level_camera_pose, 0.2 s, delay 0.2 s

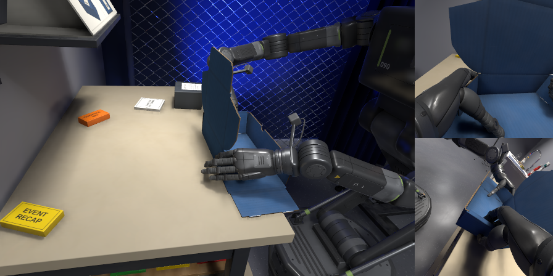R 99 403 791, 1 100 -6, 22 -6 -97, 23, tips 16 35 123, 21 71 125, 4 74 125, -12 71 121, -27 73 109. L 83 408 577, -49 64 59, 87 30 40, 96, tips 22 32 114, 20 -75 126, 4 -106 125, -14 -121 117, -32 -112 97. Base. Camera 1234, 4 50 86, 100 -8 0
R525601448501600494522494403023t500500500i500500500m500500500r500500500l500500500 L521602394451564559587530540096t500500500i500500500m500500500r500500500l500500500 B500500500

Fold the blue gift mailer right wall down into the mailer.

R524600448502599488521488403001t501514496i499489498m500496500r500495499l500496500 L521604394450565557586533538092t479494501i500503500m500501500
